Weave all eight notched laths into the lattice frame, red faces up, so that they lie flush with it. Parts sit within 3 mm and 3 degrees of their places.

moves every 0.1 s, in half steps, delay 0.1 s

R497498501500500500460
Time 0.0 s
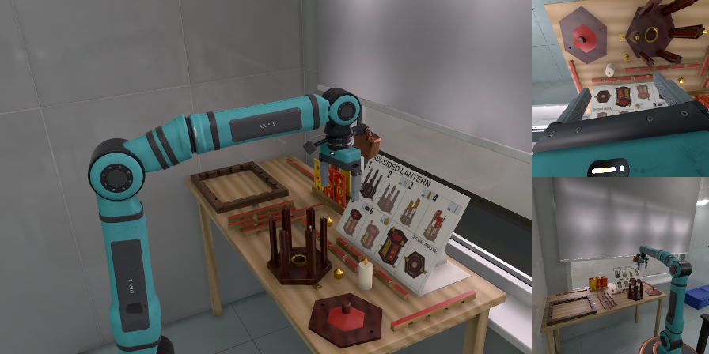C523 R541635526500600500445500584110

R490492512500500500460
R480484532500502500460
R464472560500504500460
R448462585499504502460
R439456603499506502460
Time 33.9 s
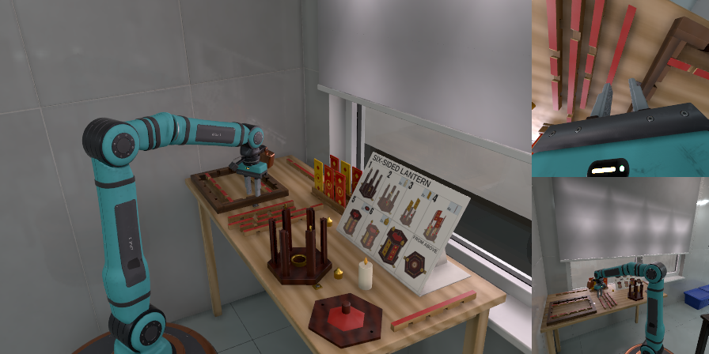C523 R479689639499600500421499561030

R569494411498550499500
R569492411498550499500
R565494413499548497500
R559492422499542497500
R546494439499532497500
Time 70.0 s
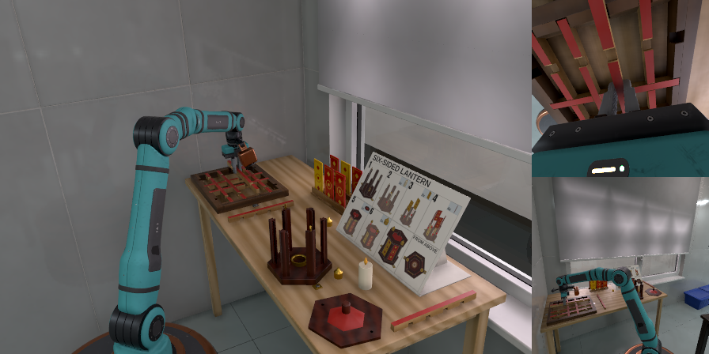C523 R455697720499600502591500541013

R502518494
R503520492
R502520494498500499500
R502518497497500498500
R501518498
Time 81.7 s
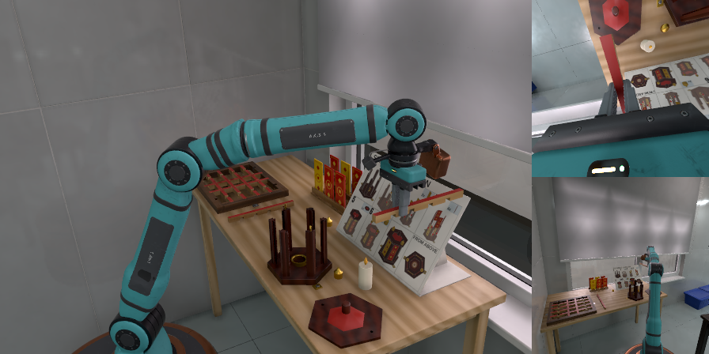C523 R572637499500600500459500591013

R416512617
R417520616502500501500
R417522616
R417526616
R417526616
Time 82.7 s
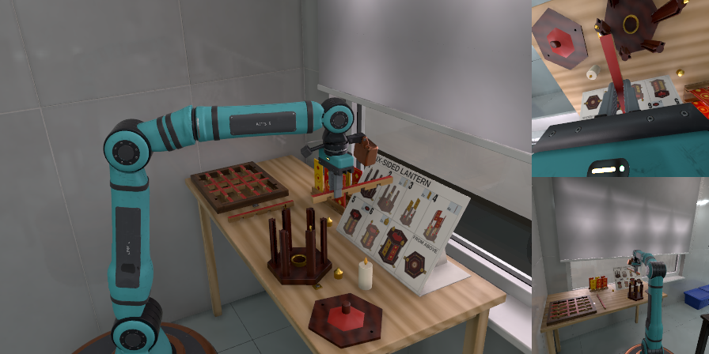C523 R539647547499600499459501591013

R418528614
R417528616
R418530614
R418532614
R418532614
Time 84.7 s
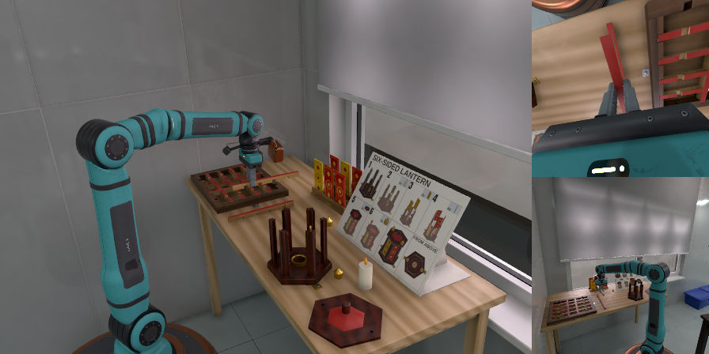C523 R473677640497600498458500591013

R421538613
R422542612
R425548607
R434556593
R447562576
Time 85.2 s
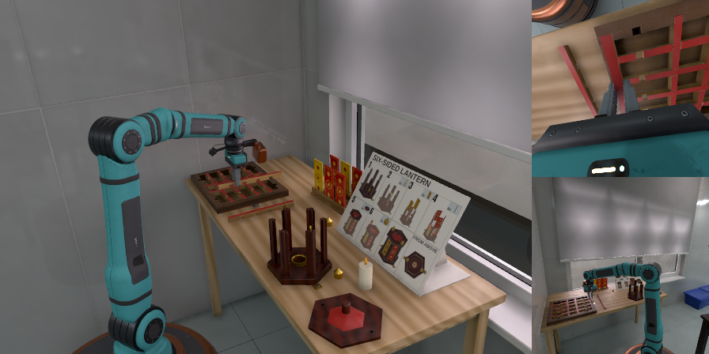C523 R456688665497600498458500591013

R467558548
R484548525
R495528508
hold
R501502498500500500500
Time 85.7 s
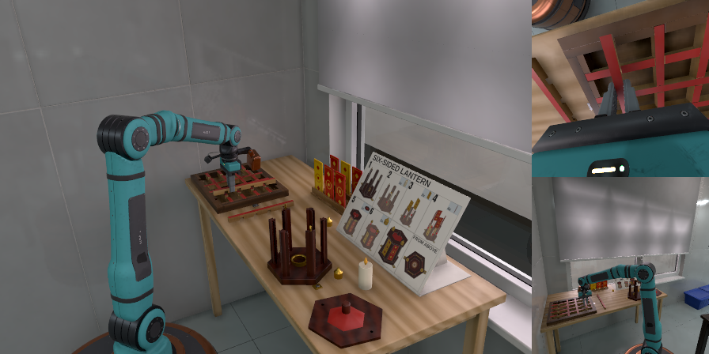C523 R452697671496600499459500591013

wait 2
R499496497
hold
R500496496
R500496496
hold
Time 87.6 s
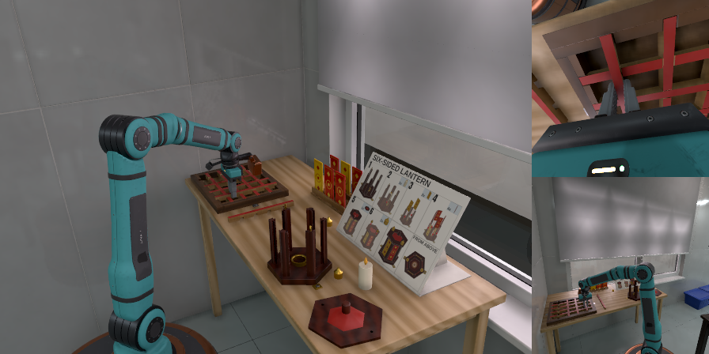C523 R453704671499600500458500591013

R499510497
hold
hold
R499500497500500500517
hold
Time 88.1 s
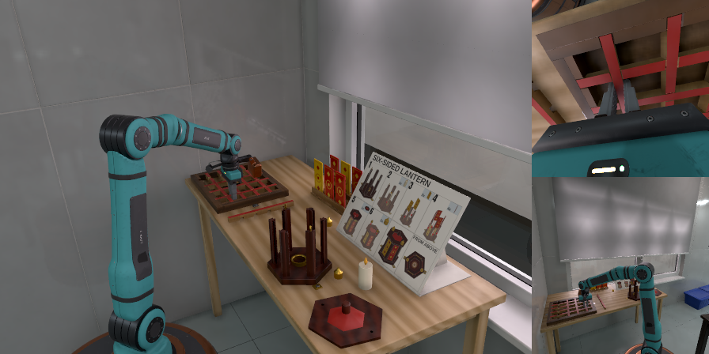C523 R453705671499600500458500591013

hold
hold
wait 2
R499474497
R502450494
R510424473
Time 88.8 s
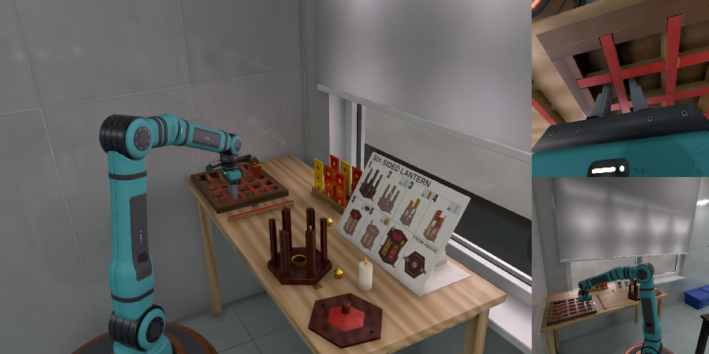C523 R453703671499600500458500591030

R520418446500500500503
R533428414
R543446392
R547464381501500498500
R548476376
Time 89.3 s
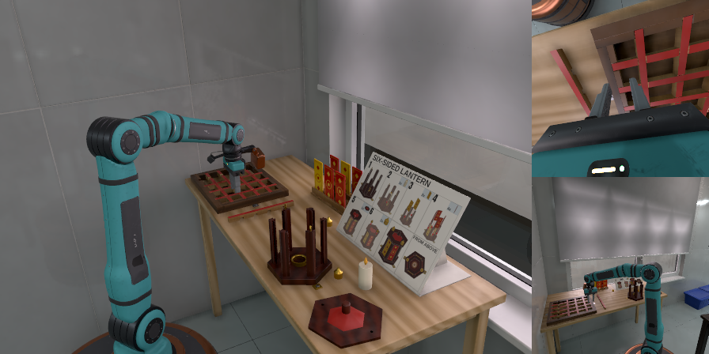C523 R459690655499600500459499591033

R545482381
R541486394
R531488418
R521492445
R510496469
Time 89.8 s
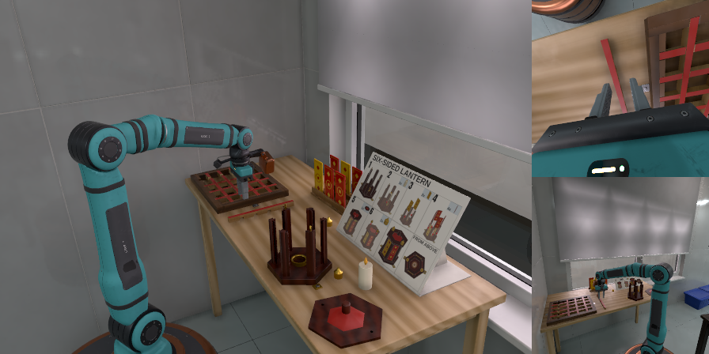C523 R467688636499600501459499591033

hold
hold
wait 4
R500498500
hold
hold
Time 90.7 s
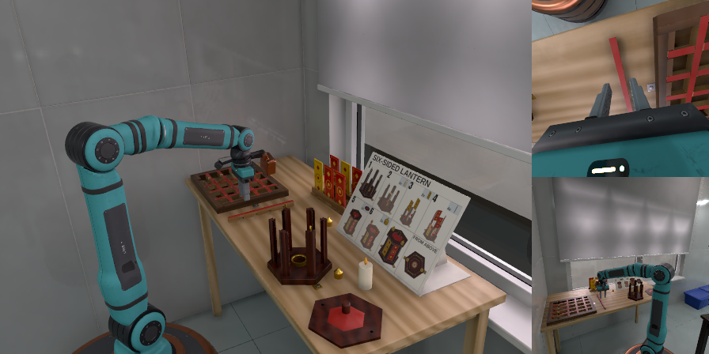C523 R468688634500600500458500591033

R500520500
R502542501
R503568502
R503576502
R500574500
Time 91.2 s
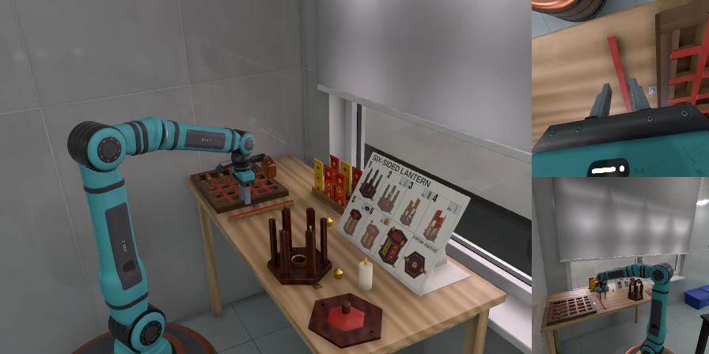C523 R468693634500600500458500591033

R498562499
R498548499
R498536499
R499522497
R499510497
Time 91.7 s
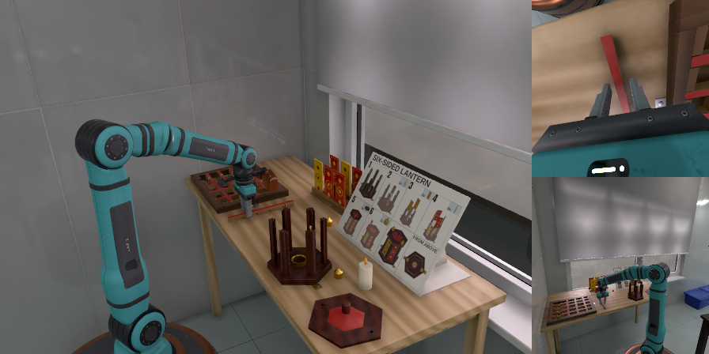C523 R469706634500600500458500591033

hold
R500498500500500500467
hold
hold
hold
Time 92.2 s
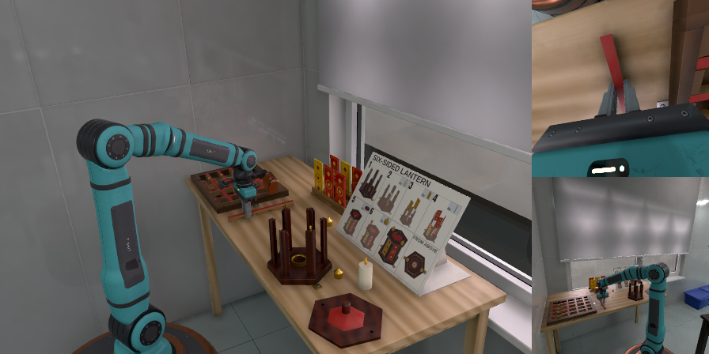C523 R469708634500600500458500591013

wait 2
R499472497
R496446502
R488418523
R476410549
R462424582
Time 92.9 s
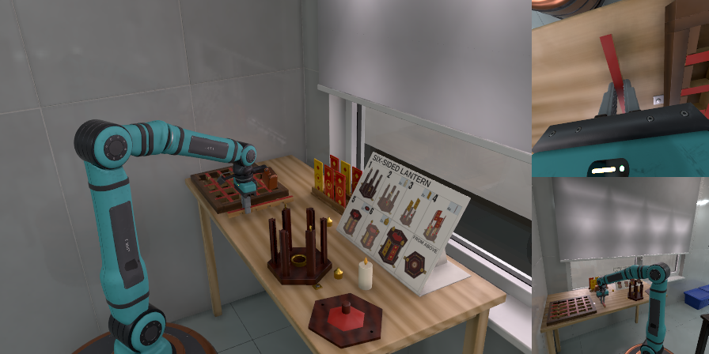C523 R468701635500600500459500591013

R450446605
R443472620499500502500
R439486625
R438492627501500503500
R440492628501500503500
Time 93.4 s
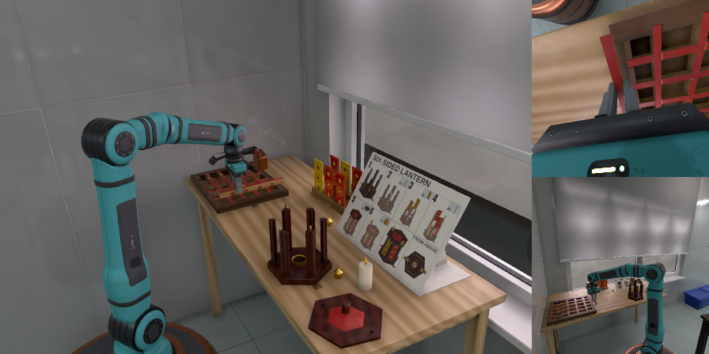C523 R459691656500600499458501591013

R439492630
R440494628501500503500
R440494628
R440494628
R440492628501500503500
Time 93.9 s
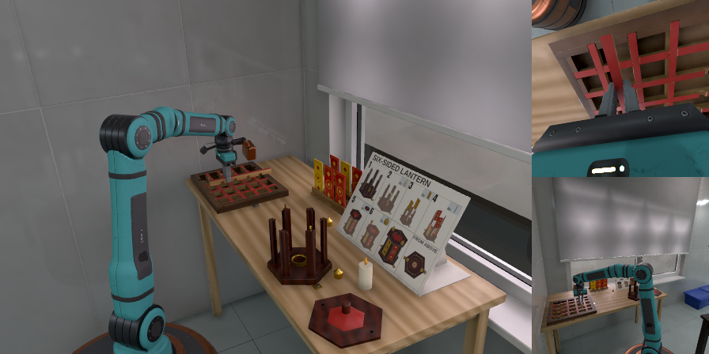C523 R446690683498600498458501591013

R440494628
R441498626
R443504623
R447520609
R455532593501500503500
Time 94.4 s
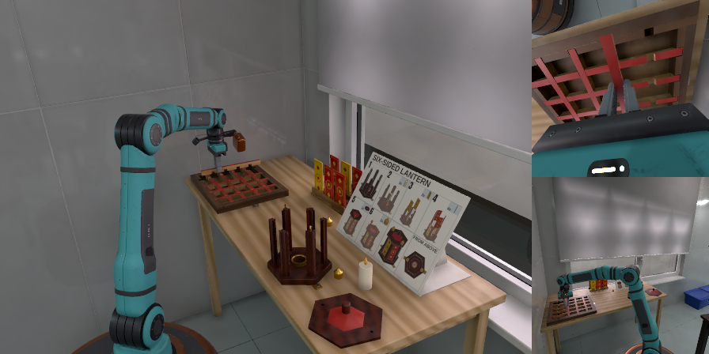C523 R433690712497600498458501591013

R469540561
R484538533
R495524508
hold
hold
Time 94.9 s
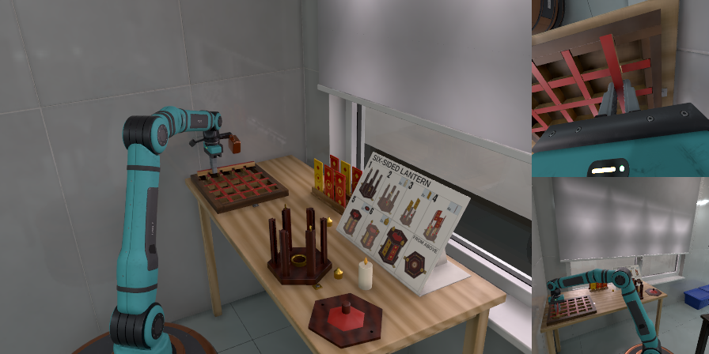C523 R428697722496600498458500591013

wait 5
R500496496
hold
hold
R501504498
R503510499
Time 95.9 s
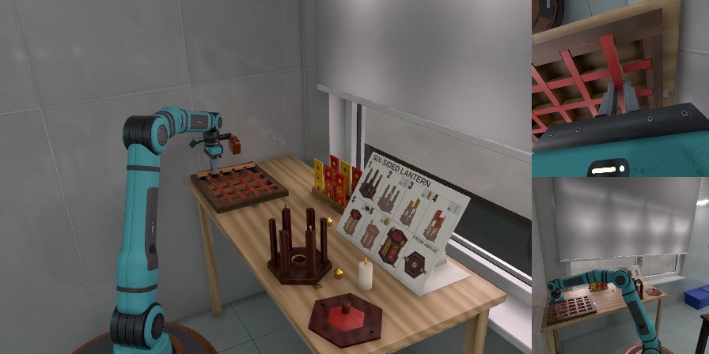C523 R429697722496600498458500591013

R506518499501500498500
R506520499
R504520498502500497500
R501520498503500495500
R499518497
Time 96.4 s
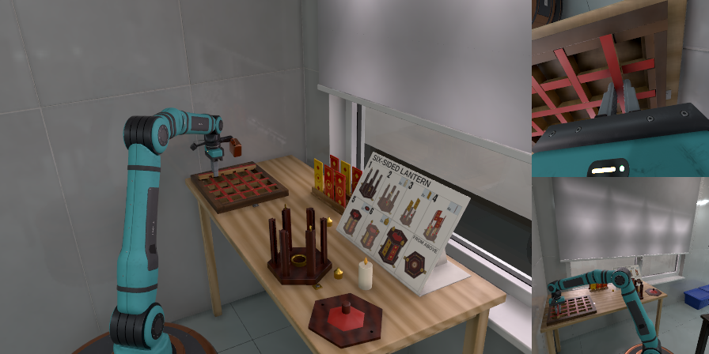C523 R429701722497600499458500591013

R499516497
R499516497
R499514497
R499510497
hold
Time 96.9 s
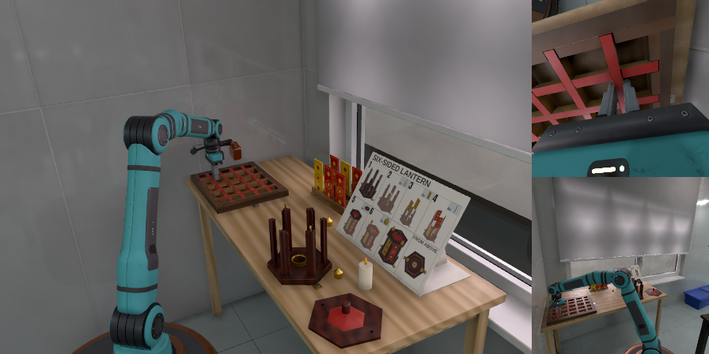C523 R429705722499600500458500591013

hold
hold
R499500497500500500517
hold
hold
R498496499
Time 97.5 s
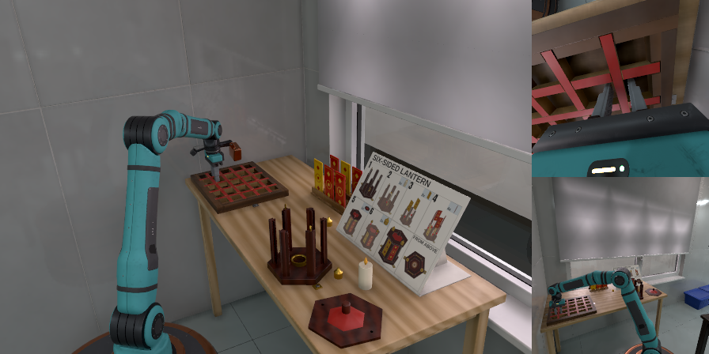C523 R430706722499600500458500591030

hold
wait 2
R499472497
R500442496
R505404492
R511380483500500500540
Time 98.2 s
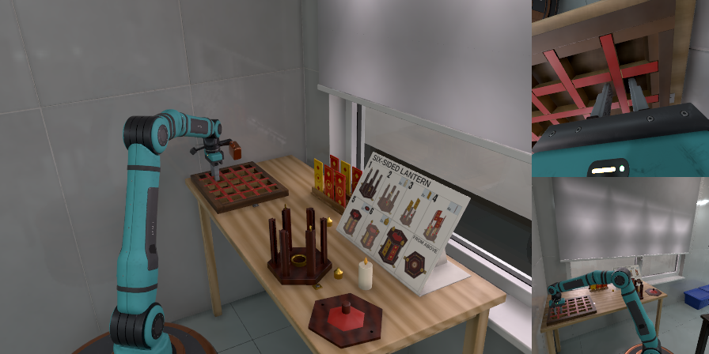C523 R429703722499600500458500591030

R524370470500500500540
R534370458500500500540
R544374445500500500540
R549378438500500500539
R551382435
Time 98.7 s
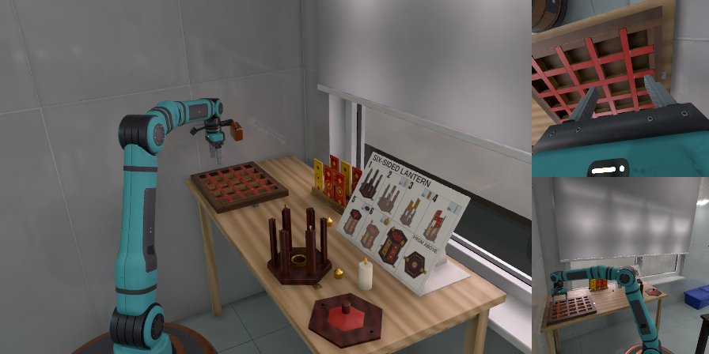C523 R434678716499600500458499591092

R552382433
R550390437
R545398441499500497500
R533422455
R523444467
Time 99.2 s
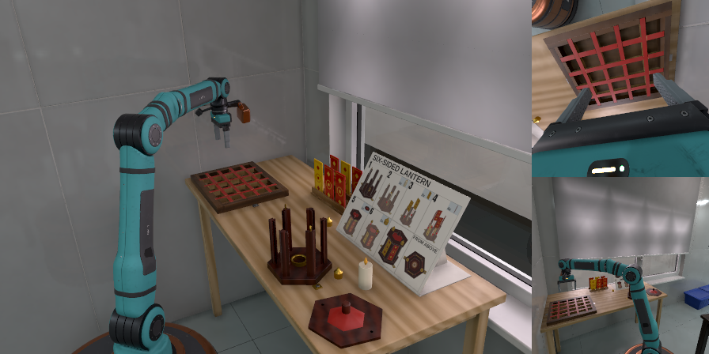C523 R445655704499600500458500591110

R512470481
R505486492
hold
hold
hold
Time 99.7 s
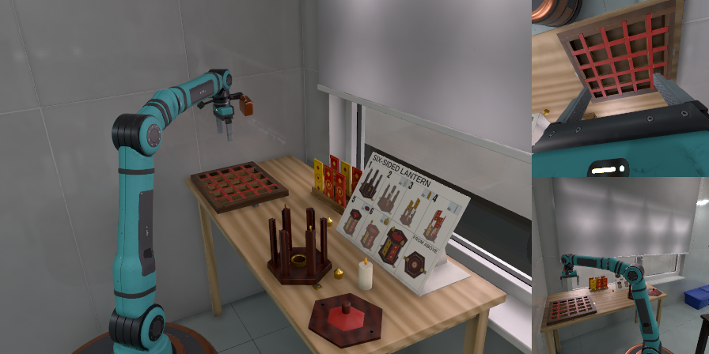C523 R448648700500600500458500591110

hold
hold
hold
hold
hold
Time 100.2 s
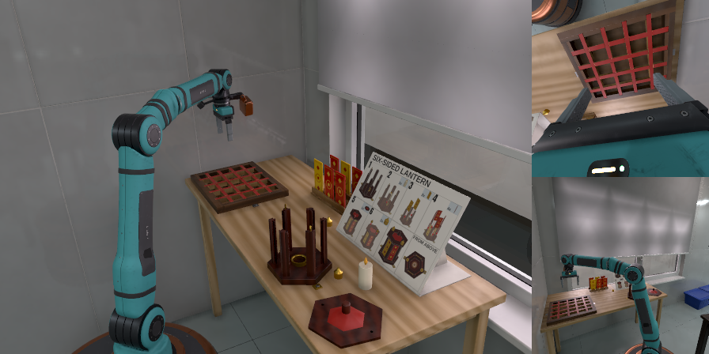C523 R448648700500600500458500591110

hold
hold
hold
hold
hold
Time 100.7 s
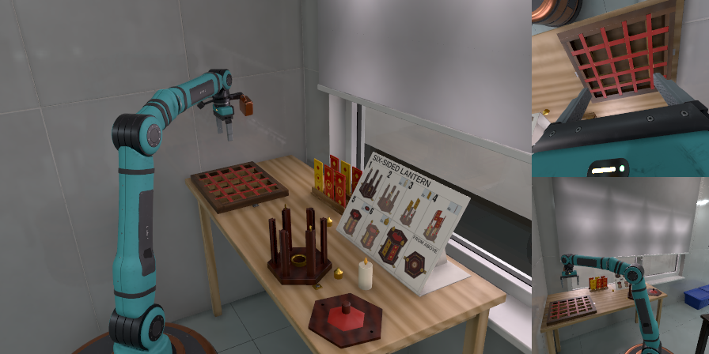C523 R448648700500600500458500591110

done
